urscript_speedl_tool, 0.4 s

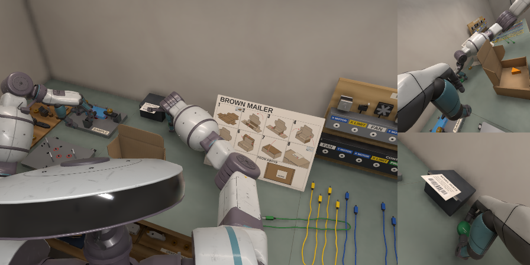R -92 1008 1150, 1 100 2, 8 -3 100, 21, tips 24 28 133, 25 87 134, 9 54 90. L -424 800 923, 23 97 9, -89 24 -38, 24, tips 21 -27 153, 22 -89 154, 8 -54 93. Base. Camera 1009, 2 68 74, 100 -3 0

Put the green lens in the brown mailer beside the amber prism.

speedl(in_tool([0.000, 0.002, -0.065, 0.00, 0.00, 0.00]), a=5) # right
rq_move(243) # right
set_thumb([-0.001, 0.007, -0.001]) # right
set_index([0.001, -0.003, 0.000]) # right
set_middle([0.000, 0.002, -0.014]) # right
speedl(in_tool([0.000, 0.000, 0.000, 0.00, 0.00, 0.00]), a=5) # left
rq_move(204) # left
set_thumb([0.000, 0.000, 0.000]) # left
set_index([0.000, 0.000, 0.000]) # left
set_middle([0.000, 0.000, 0.000]) # left
set_base([0.000, 0.000, 0.000])
